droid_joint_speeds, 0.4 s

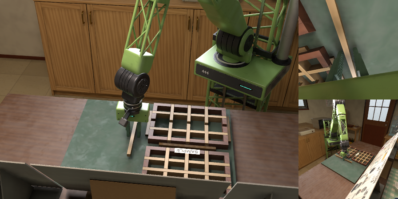R joints 4 38 119 0 23 -35, 739 -43 18, 0 0 -100, 51 -86 0, 27. Torso joints 566. Camera 1513 613 954, -64 -48 -60, -61 80 0

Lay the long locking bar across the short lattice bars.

[0.00, 0.00, 0.00, 0.00, 0.00, 0.00, 1.00, 0.000]
